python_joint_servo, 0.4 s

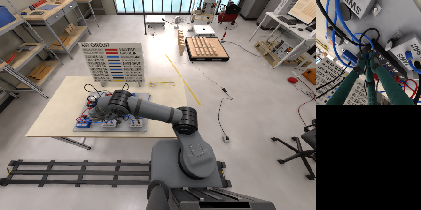R joints -16 -64 67 71 -59 57 12, 438 481 74, 52 -6 -85, -85 7 -52, 15. Torso joints 852. Base. Head 0 57. Camera 9 167 841, 54 0 -84, 0 -100 0
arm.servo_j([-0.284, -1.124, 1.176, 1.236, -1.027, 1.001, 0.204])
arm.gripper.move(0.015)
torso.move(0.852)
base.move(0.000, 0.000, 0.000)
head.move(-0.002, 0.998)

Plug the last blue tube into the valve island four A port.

arm.servo_j([-0.294, -1.109, 1.189, 1.225, -1.023, 1.000, 0.195])
arm.gripper.move(0.000)
